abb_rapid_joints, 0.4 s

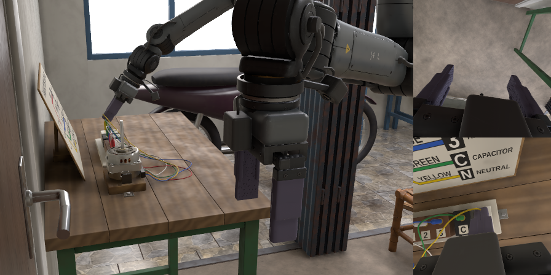R joints -23 44 4 78 -27 -11 42, 374 -549 85, 58 1 -82, 2 -100 0, 0. L joints -15 -3 28 123 14 -109 -41, 285 419 240, 0 0 -100, 0 -100 0, 94. Torso joints 696. Base. Camera 491 868 489, -28 -91 -32, -96 29 1
T_ROB_R: MoveAbsJ [-23.1,44.3,4.4,77.6,-26.7,-10.5,42.0], vmax, fine, tool0;
T_ROB_R: g_MoveTo 0.0;
T_ROB_L: MoveAbsJ [-14.6,-2.8,28.1,122.6,13.8,-108.9,-40.9], vmax, fine, tool0;
T_ROB_L: g_MoveTo 94.0;
Set_torso [696.2];
Set_base [0.0,0.0,0.0];

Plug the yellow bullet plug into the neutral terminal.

T_ROB_R: MoveAbsJ [-21.1,42.7,2.2,73.8,-25.3,-9.1,39.7], vmax, fine, tool0;
T_ROB_L: MoveAbsJ [-14.6,-2.7,28.3,122.7,13.8,-109.0,-41.1], vmax, fine, tool0;
